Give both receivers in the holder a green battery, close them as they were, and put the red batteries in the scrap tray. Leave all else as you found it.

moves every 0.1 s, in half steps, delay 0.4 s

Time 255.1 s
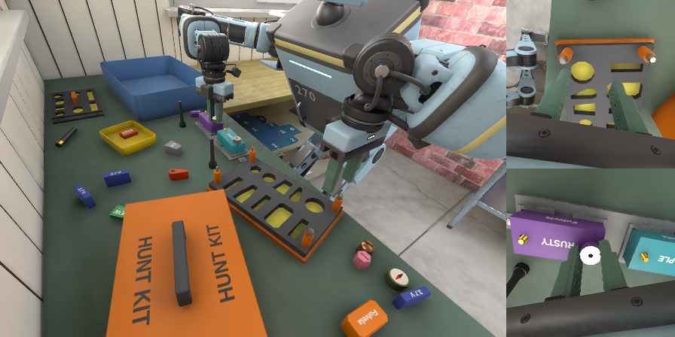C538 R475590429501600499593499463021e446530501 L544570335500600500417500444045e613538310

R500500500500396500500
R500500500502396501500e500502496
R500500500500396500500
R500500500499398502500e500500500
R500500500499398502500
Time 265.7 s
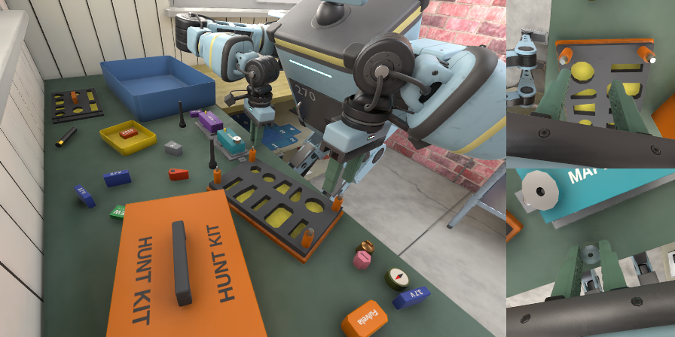C538 R508599411500600501460499591021e453534463 L544570335500600500417500444045e613538310

hold
hold
R500502500500502500537
hold
hold
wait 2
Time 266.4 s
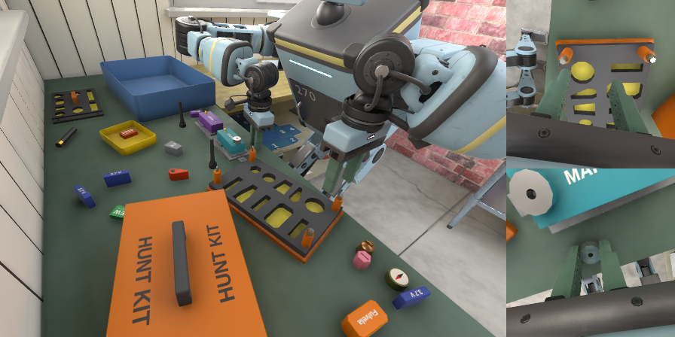C538 R508601411500600501460500592031e453535463 L544570335500600500417500444045e613538310

hold
R500490500
R500476500
R490458507500508500500
R477442516500524500500e489460535
R458442530500548500500e484458556
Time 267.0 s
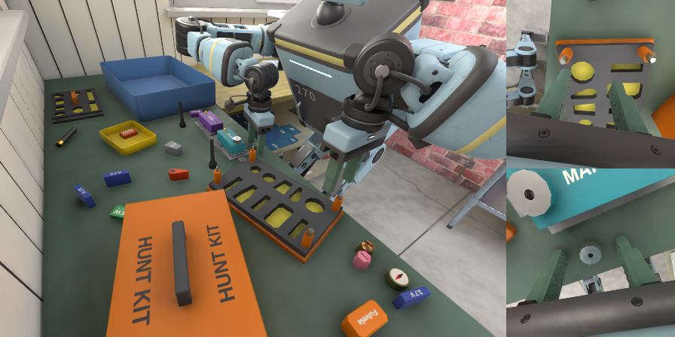C538 R508601411500600501460500592058e453535463 L544570335500600500417500444045e613538310

R438456540500572500500e481470577
R426474548500586500500e479484591
R422488553501590498500e482494599
R422494553500590500500e489494598
R422498553500590500500e495498594 Le500498500
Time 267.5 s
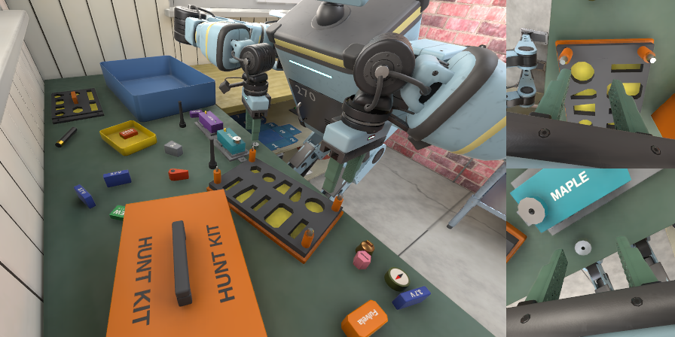C538 R501588416500600500486500599058e450526475 L544570335500600500417500444045e613538310

R427500551502580501500
R431502546502564501500
R447508536500542500500
R466512522500520500500
R484512511502506501500
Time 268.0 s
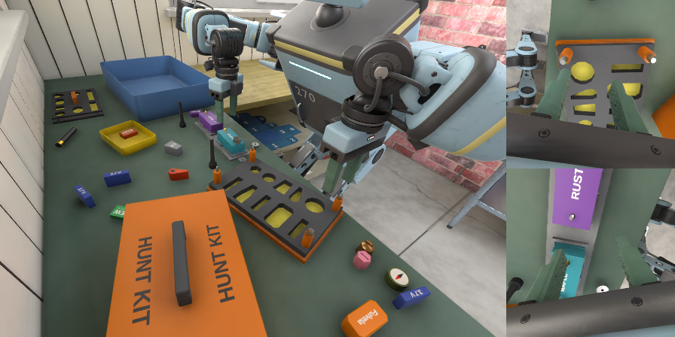C538 R480585430501600500566500575058e447525502 L544569335500600500417500444045e613537310

R494506504
hold
hold
hold
R501512498
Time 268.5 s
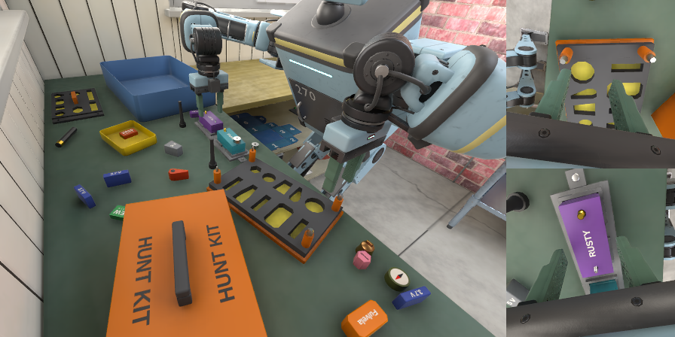C538 R470588437501600500584499555058e448528510 L544570335500600500417500444045e613537310

R501522498
R500524500
R500524500
R500518500
R501510498
hold
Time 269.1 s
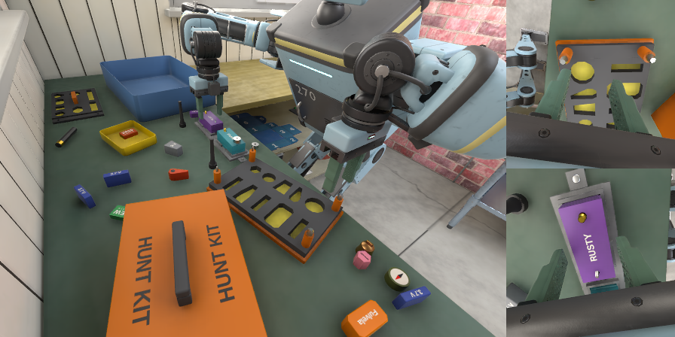C538 R470591437500600501583499555058e447530510 L544570335500600500417500444045e613537310

R500502500
hold
hold
R500500500498500499460
R500500500498500499460
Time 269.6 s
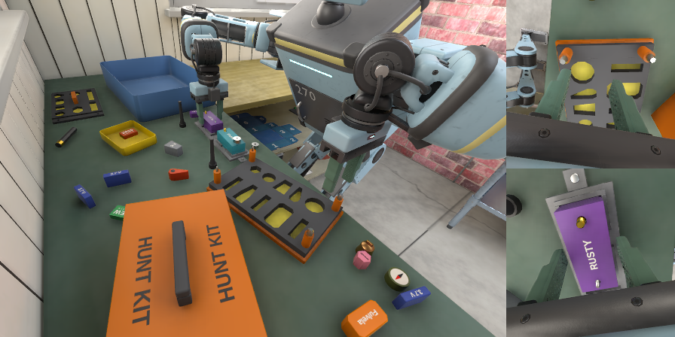C538 R470594437500600501583499555058e447531510 L544570335500600500417500444045e613537310

R500500500500500500460
R500500500500500500490
R500496500500500500490
R500482500500500500490e500486500
R500466500e504474502
R501452498
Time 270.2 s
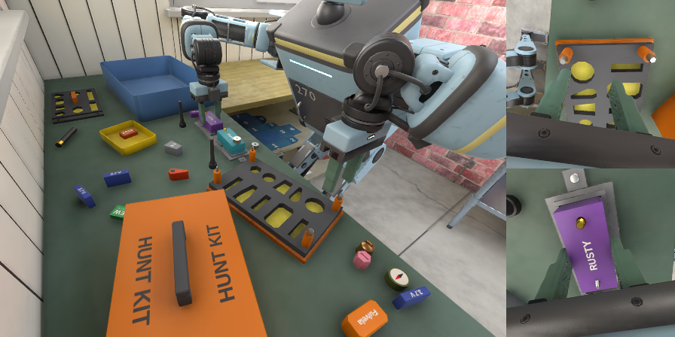C538 R470594437501600500583499555044e447531510 L544570335500600500417500444045e613537310

R498444490
R488458464
R476482435
R471506413502500501500
R470526406
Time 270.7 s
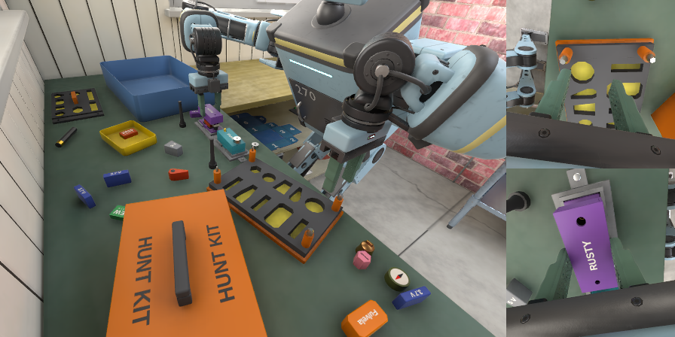C538 R469584436501600500583500555044e448525510 L544570335500600500417500444045e613537310

R473550418e499520423
R479568438e501530444
R487564466e500532465
R495548487e499524487
R498530499e499516497
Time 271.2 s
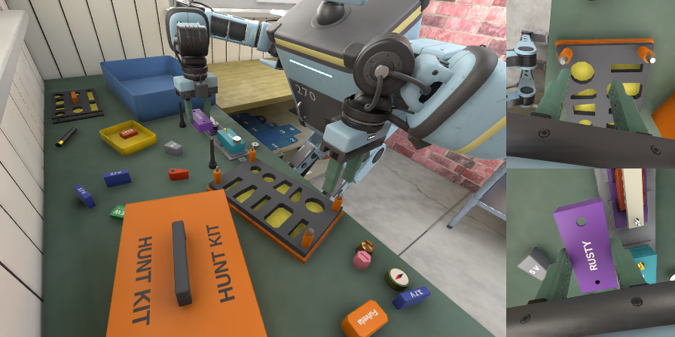C538 R462588414501600501583499555044e447527489 L544570335500600500417500444045e613537310

R500516500e499506502
hold
hold
R499502502500500500511
hold
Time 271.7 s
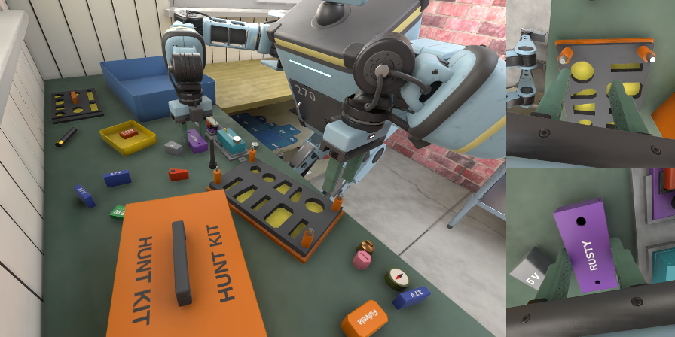C538 R461599410500600500583499555044e447533484 L544570335500600500417500444045e613538310

R500502500
hold
R500498500
R500484500
R501468503
R507452518
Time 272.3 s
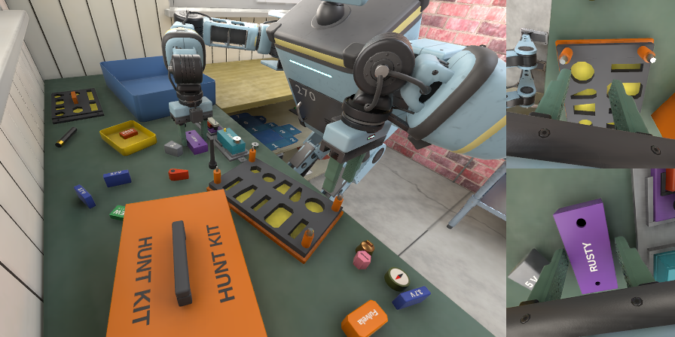C538 R461599410501600500583499555055e447533485 L544570335500600500417500444045e613538310

R513444539
R521456566
R528478585e499486581
R530494590e502494584
R527504582e505498577
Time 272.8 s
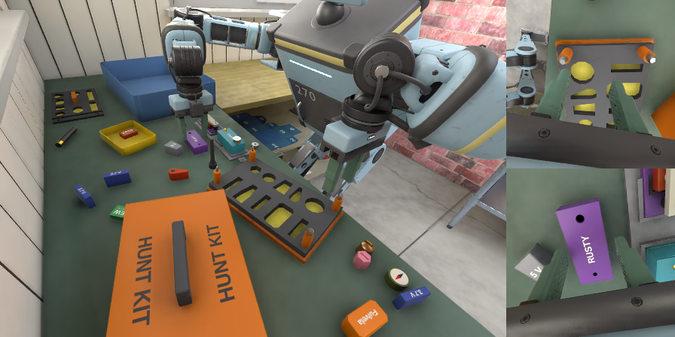C538 R462591413500600500583500555055e447528489 L544570335500600500417500444045e613537310

R520510557
R512510532
R505508513
hold
hold
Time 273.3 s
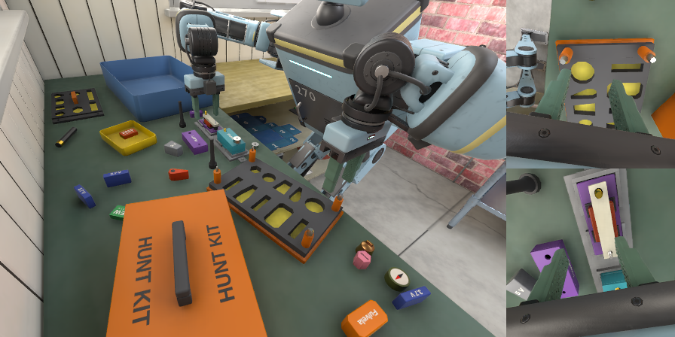C538 R469587434500600500584500555055e447527509 L544570335500600500417500444045e613538310

hold
R498512499500500500477
R497524501
R499524502
R500516500
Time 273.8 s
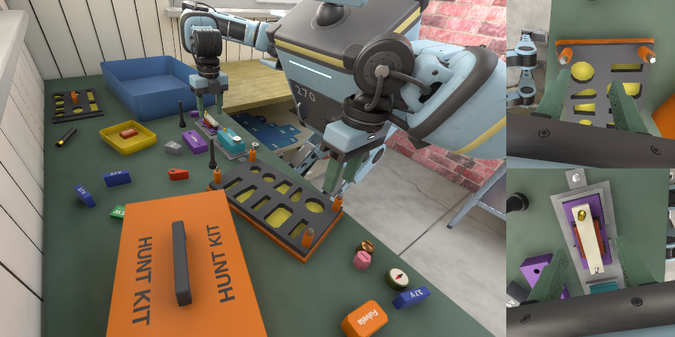C538 R470589437500600500583499555055e448527510 L544570335500600500417500444045e613538310

hold
R500502500
hold
hold
R500500500501500498468
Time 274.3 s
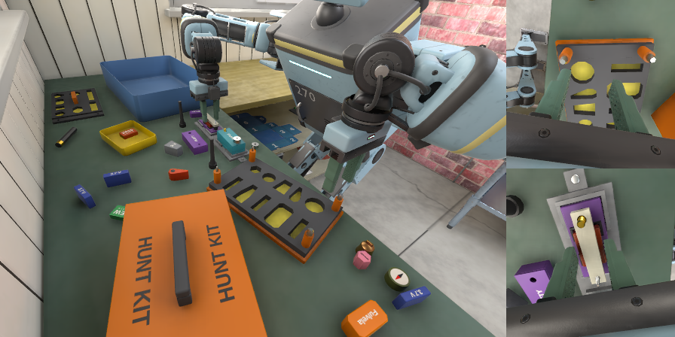C538 R470593437500600500583500555032e447530510 L544570335500600500417500444045e613538310

hold
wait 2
R500492500
R500478500
R504466500
R512456499
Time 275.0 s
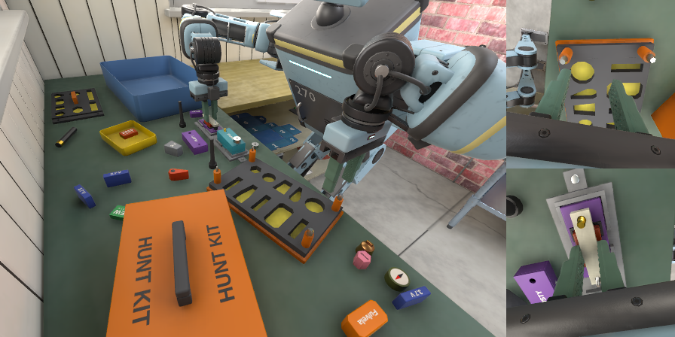C538 R470593437501600501583499555017e447530510 L544570335500600500417500444045e613538310

R533464495
R563486491e498478471
R582508488
R587526486
R577544488
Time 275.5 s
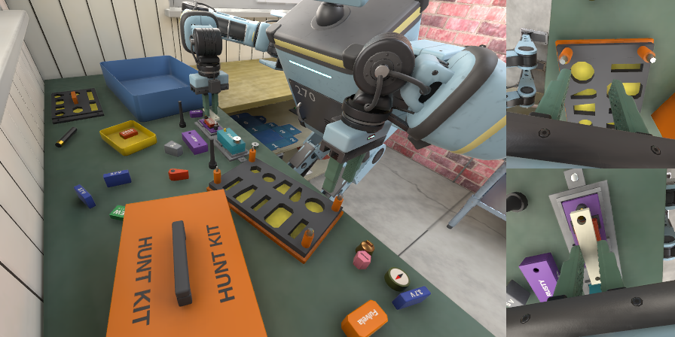C538 R471585437501600500584499555017e448526509 L544570335500600500417500444045e613538310

R558560493
R535560496
R514548498
R503530499
R500518500
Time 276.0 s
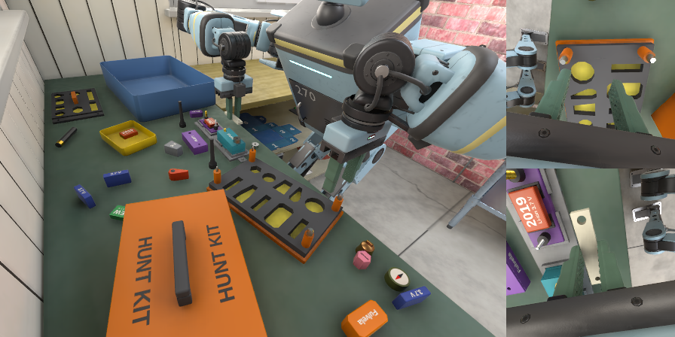C538 R492592434501600501583499555017e447528494 L544570335500600500417500444045e613538310

R498508499
hold
R500502500
hold
hold
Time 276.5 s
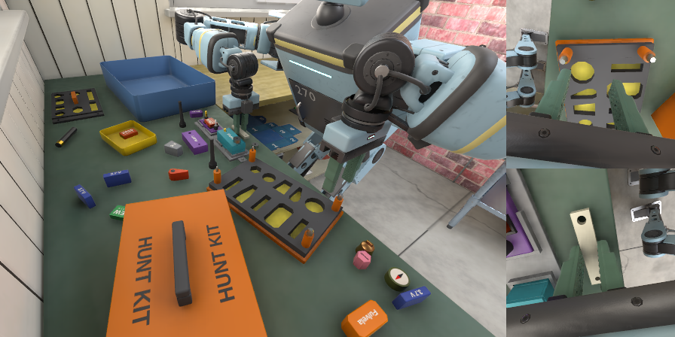C538 R496601433501600501583499555017e446533491 L544570335500600500417500444045e613538310

R499502502500500500525 L500500500500500500483
hold
hold
hold
R500490500e503486497 L495496506
R500476500 L486492516
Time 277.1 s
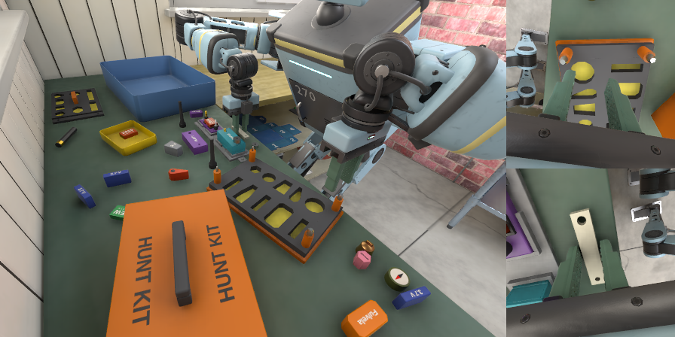C538 R495602433501600501584499555037e446533491 L544570335500600500417500444028e613538310

R489458500493500497500 L470494537
R471440502484500491500 L452504564504500502500
R447440505479500484500 L439512582505500504500
R425458506473500482500 L434516589508500506500
R416478506471500481500 L432516590510500507500
